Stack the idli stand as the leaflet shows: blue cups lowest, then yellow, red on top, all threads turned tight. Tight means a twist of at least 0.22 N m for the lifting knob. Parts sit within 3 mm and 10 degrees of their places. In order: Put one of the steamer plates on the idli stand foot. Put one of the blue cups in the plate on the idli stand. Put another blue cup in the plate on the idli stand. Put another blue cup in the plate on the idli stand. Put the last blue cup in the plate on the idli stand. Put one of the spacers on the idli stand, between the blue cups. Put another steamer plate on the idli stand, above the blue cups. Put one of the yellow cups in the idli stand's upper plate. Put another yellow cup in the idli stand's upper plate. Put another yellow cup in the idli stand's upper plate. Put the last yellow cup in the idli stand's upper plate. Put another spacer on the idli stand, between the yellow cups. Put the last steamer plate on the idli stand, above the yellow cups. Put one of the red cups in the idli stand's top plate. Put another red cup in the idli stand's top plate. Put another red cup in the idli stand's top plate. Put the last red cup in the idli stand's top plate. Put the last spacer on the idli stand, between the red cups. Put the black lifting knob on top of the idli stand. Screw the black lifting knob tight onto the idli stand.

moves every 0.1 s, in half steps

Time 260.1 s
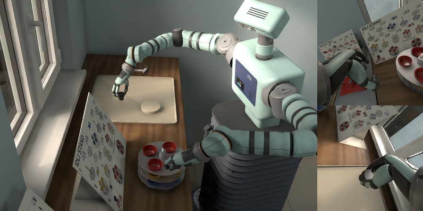C536 R466737603500600500428500431028t513518604i518559605m503559606e534692672 L525710458489594533596502528027t513487591i513434592m506463563e625658438

R547474403500474500500
R547474403500474500500
R547474403499474499500t500515497i499492498
R547474403499474499500t500512497i499493498m500494498
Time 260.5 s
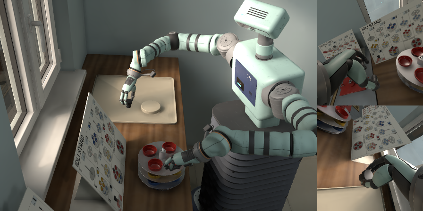C536 R476732582500600500443500418028t513518604i518559605m504559606e528692664 L525711458489594533596502528027t513487591i513434592m506463563e625658438

R546474405499474501500t500510498i499494499m500495498
R547474406499474501500i499495499
R549474405499474499500t500512498
R547472403499474499500t500513497i500493498m500494498
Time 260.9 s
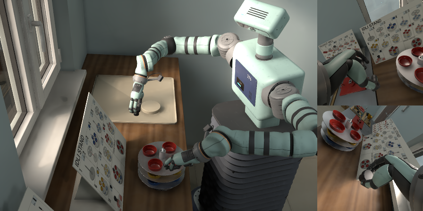C536 R488727558500600500462500407029t512518604i517559605m503559605e521693650 L525711458489594533596502528027t513487591i513434592m506463563e625658438

R546474405500476500500
R547474406500476500500t501514497i500492498
R547474406497474500500i499493498m501494498
R547474406497474500500
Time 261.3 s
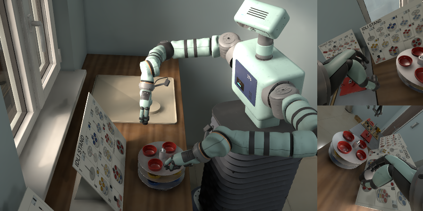C536 R498722537500600500481500402029t512518604i518559605m503559605e517691633 L525711458489594533596502528027t513487591i513434592m506463563e625658438

R547474406499476501500t501516496i499491498m501493498
R547474406499476501500t501518496i500490498
R546474408497476500500t502520494i500489497m500492497
R546480408499476499500
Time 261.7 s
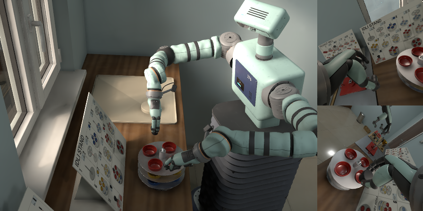C536 R507718518500600500497500400028t512518604i518559605m504559605e516688612 L525711458489594533596502528027t513487591i513434592m506463563e625658438

R544490412499478501500
R533508435499482501500t501519495
R521520462499488501500
R510516484
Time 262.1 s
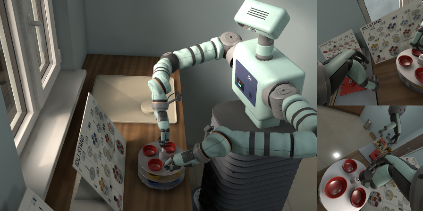C536 R515720502500600501512501401028t512518604i518559605m503559605e521688597 L525711458489594533596502528027t513487591i513434592m506463563e625658438

R503504500497498500500t501516496i499491498m501493498
Rt501513498i499493499m501494499
hold
R501496501
